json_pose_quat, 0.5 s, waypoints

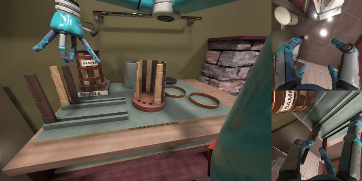R 543 -150 216, 14 21 -97, -82 57 1, 20, tips 0 -17 123, 96 0 109, 0 17 123, -91 0 113. L 314 360 281, 1 -1 -100, -89 -46 0, 102, tips 0 58 123, 58 0 123, 0 -58 123, -58 0 123. Base. Head -46 26. Camera 140 -66 255, 62 -65 -43, -72 -69 0
{"right": {"position": [0.543, -0.150, 0.216], "rotation": [0.111, -0.459, 0.879, 0.063], "gripper": 0.020, "thumb": [0.000, -0.017, 0.123], "index": [0.096, 0.000, 0.109], "middle": [0.000, 0.017, 0.123], "ring": [-0.091, 0.000, 0.113]}, "left": {"position": [0.314, 0.360, 0.281], "rotation": [0.002, 0.854, -0.520, 0.006], "gripper": 0.102, "thumb": [0.000, 0.058, 0.123], "index": [0.058, 0.000, 0.123], "middle": [0.000, -0.058, 0.123], "ring": [-0.058, 0.000, 0.123]}, "base": [0.000, 0.000, 0.000], "head": [-0.807, 0.449]}

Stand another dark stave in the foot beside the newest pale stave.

{"right": {"position": [0.561, -0.135, 0.211], "rotation": [0.114, -0.453, 0.882, 0.059], "ring": [-0.095, 0.000, 0.110]}, "left": {"position": [0.314, 0.359, 0.282], "index": [0.058, 0.000, 0.124], "middle": [0.000, -0.058, 0.124], "ring": [-0.058, 0.000, 0.124]}}
